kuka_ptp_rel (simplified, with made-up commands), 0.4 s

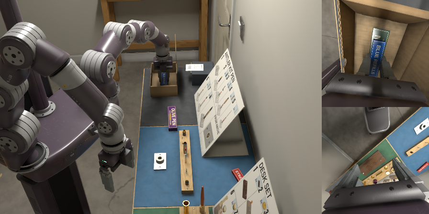R joints -19 6 18 122 0 34 18, 336 -94 300, 0 0 -100, 0 100 0, 94. L joints 96 74 25 34 0 46 -156, 5 713 35, 0 1 -100, 87 49 0, 29. Torso joints 896. Base. Camera 852 -635 1153, -42 65 -63, 86 51 -6

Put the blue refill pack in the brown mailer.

L: PTP_REL {A1 0.02, A2 0.36, A3 -0.38, A4 -0.27, A5 0.03, A6 0.42, A7 -0.03}
L: GRIP(38.6)
